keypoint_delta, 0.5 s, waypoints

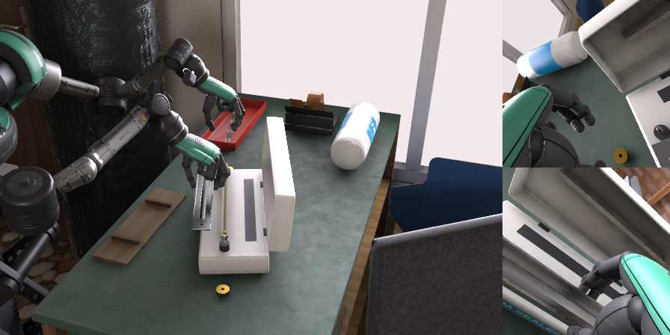R -111 723 1169, 0 100 0, 100 0 3, 34, tips 16 22 124, 24 70 126, 7 70 126, -10 43 56, -22 42 51. L -78 692 1401, -1 100 -1, -99 -1 -16, 41, tips 15 -19 124, 24 -75 126, 6 -75 125, -10 -40 66, -21 -39 60. Base. Camera 847, 0 50 86, 100 1 0

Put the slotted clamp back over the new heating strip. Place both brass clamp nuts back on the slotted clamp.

R532506504516499497487499497t504536487i498482494m499484495r500500500l500500500 L500500500495500499504500501t500500500i500500500m500500500r500500500l500500500 B500500500
